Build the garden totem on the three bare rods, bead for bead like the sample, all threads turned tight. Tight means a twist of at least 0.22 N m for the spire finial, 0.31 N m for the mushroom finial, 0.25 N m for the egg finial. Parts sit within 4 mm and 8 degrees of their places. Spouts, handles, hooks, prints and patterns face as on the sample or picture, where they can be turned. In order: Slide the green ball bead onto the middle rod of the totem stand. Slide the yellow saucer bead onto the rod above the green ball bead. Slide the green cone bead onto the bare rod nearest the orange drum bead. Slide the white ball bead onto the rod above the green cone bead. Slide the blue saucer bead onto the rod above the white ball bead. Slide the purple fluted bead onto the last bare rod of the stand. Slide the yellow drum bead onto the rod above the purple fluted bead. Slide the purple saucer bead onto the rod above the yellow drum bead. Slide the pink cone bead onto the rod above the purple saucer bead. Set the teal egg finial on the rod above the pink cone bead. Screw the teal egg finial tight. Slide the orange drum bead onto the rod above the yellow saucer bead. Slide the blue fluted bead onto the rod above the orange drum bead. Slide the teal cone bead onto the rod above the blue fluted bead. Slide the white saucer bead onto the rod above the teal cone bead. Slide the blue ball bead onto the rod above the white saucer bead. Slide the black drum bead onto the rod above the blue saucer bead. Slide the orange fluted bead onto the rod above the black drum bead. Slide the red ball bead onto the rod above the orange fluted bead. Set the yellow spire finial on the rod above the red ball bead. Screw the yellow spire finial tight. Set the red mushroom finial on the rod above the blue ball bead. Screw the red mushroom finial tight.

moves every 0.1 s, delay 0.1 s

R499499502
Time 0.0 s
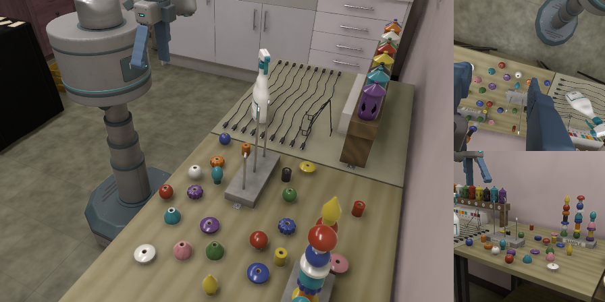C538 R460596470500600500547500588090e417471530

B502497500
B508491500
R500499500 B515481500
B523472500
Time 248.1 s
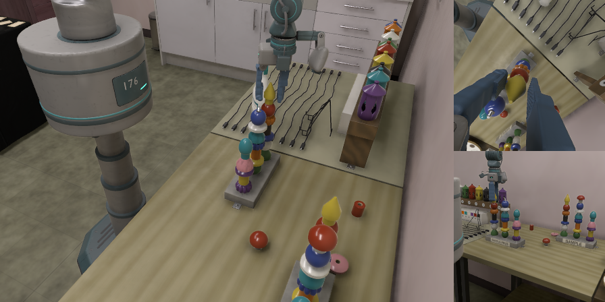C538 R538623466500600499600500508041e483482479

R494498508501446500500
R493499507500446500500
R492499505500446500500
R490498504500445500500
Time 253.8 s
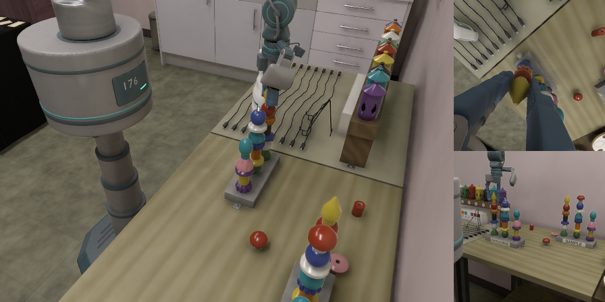C538 R534624461500600500508500400030e481481476

R499498499501507500500
hold
hold
R500498499501500500510
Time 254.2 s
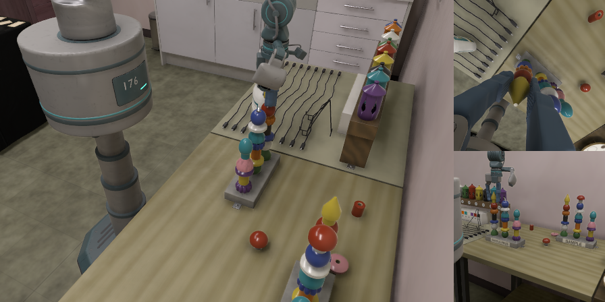C538 R533624461500600500496500400030e481481476

hold
hold
hold
R498498500500500500500
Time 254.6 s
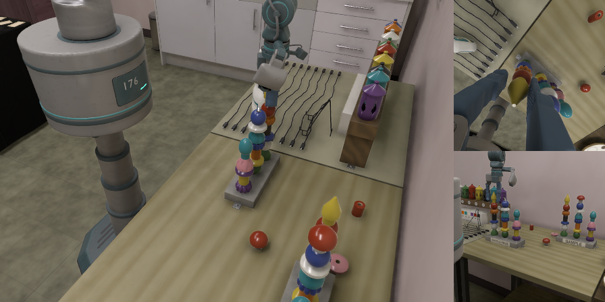C538 R534624460500600500496500400040e481481475

hold
hold
hold
R501499499500487500500
R503499499500473500500
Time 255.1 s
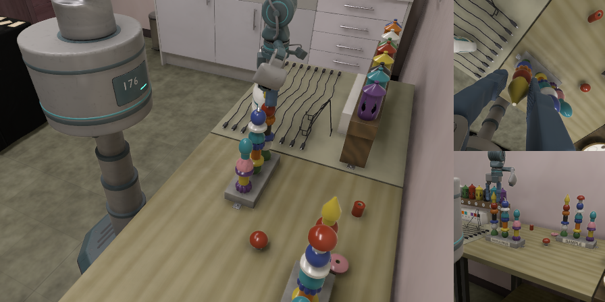C538 R533624460500600500496500400040e481481475

R505499501500460500500
R507499503500451500500
R507499505500446500500
R505499507500445499500
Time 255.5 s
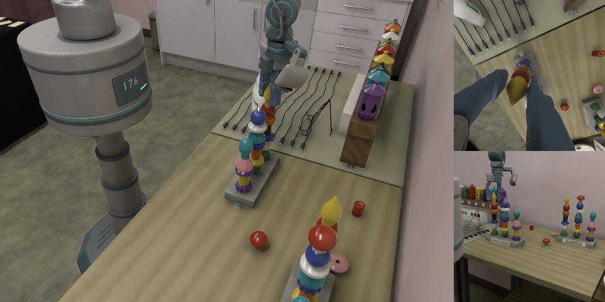C538 R536624461500600500549500413040e482482476

R503498508500446499500
R502498509500446500500
R501499509500445500500
R498499509500445500500
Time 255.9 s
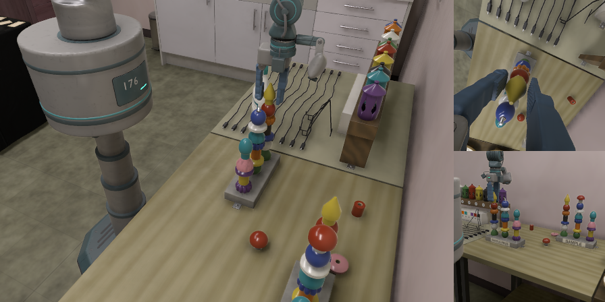C538 R538624464500600500597500477040e483483478

R496499509501446500500
R494498508501446500500
R493499507500446500500
R492499506500446500500
